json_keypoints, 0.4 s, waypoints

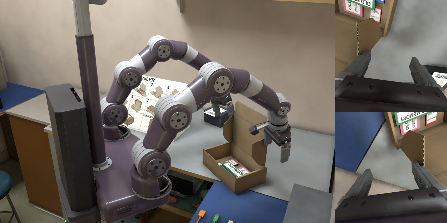R 565 -213 191, 25 14 -96, 10 98 17, 92. L 562 115 191, 24 -13 -96, -12 98 -17, 92. Camera -271 -989 874, 40 81 -44, 90 -44 -1
{"right": {"points": [535.1, -229.6, 305.8, 559.6, -267.6, 181.3, 570.3, -157.7, 200.3]}, "left": {"points": [532.9, 131.4, 306.1, 555.2, 169.9, 181.4, 568.0, 60.4, 200.0]}}

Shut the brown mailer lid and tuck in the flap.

{"right": {"points": [501.6, -227.0, 294.1, 519.6, -265.7, 168.3, 528.8, -153.7, 186.7]}, "left": {"points": [499.1, 129.1, 293.5, 515.3, 167.0, 167.3, 526.4, 55.6, 186.4]}}
